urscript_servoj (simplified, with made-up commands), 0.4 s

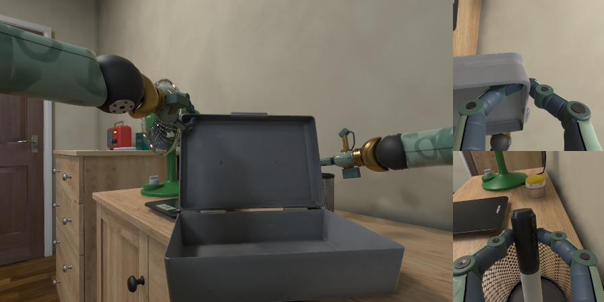R joints 152 100 -145 63 164 -33 9, 424 -597 920, 98 0 -17, -1 -100 -6, 13, tips 0 -15 97, 0 9 96. L joints 101 -12 -90 62 31 -10 -115, 490 -304 1018, 43 -90 -8, 7 -5 100, 0, tips 0 2 95, 0 -9 96. Torso joints 254. Head -40 0. Camera 107 -61 955, 76 -64 -1, -64 -76 0
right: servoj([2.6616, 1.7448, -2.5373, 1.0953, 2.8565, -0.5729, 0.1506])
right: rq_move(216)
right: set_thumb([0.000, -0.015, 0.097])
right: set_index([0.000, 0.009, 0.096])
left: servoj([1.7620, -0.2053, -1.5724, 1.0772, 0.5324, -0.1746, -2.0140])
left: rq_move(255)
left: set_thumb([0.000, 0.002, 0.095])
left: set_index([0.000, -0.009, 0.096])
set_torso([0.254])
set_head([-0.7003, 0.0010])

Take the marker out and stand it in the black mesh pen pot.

right: rq_move(154)
right: set_thumb([0.000, -0.026, 0.097])
right: set_index([0.000, 0.023, 0.097])
left: servoj([1.7613, -0.2054, -1.5699, 1.0767, 0.5301, -0.1745, -2.0147])
left: set_thumb([0.000, -0.006, 0.091])
left: set_index([0.000, 0.012, 0.083])
